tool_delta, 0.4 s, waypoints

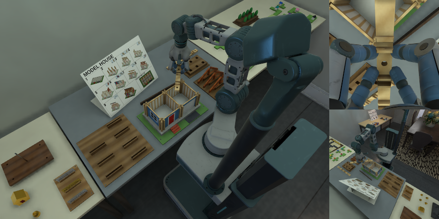R 76 789 809, 1 100 0, -64 0 77, 32, tips 0 -25 157, 27 0 157, 0 26 157, -26 0 157. Base. Camera 1819, 0 82 57, 100 0 0

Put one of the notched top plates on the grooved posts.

R570492523500500556485t500519490i470500483m500471484r527500485 B500500500
